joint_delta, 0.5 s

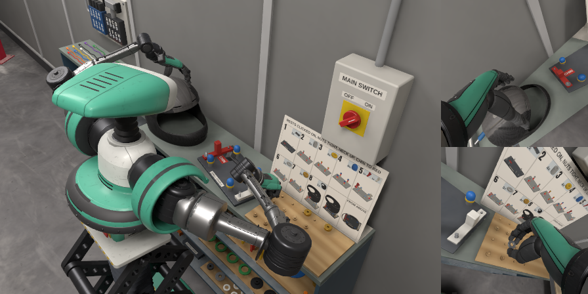R joints 77 67 -86 137 34 -79 84, 430 -184 118, 4 0 -100, 99 -16 4, 15, tips 14 30 125, 24 60 126, 6 59 125, -10 41 60, -21 40 55. L joints 93 91 -65 115 89 -73 15, 464 379 311, -1 1 -100, -99 16 1, 96, tips 15 12 123, 21 -106 124, 4 -106 125, -13 -107 122, -28 -104 102. Torso joints 234. Base. Camera -300 -809 1095, 50 60 -62, 76 -65 0

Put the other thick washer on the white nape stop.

R517236515386535219739485t501503499i500497499m500499500r500500503l501499503 L501501501500501499500500
